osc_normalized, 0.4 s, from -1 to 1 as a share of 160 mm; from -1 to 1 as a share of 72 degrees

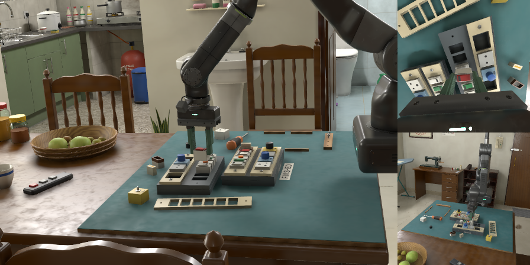R 587 -3 103, 0 0 -100, 98 -21 0, 39. Base. Camera 270 1503 573, 20 -94 -26, -98 -19 -7

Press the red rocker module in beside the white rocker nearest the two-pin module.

[-0.023, 0.174, -0.127, -0.002, -0.003, 0.128, 0.47, 0.000, 0.000, 0.000]
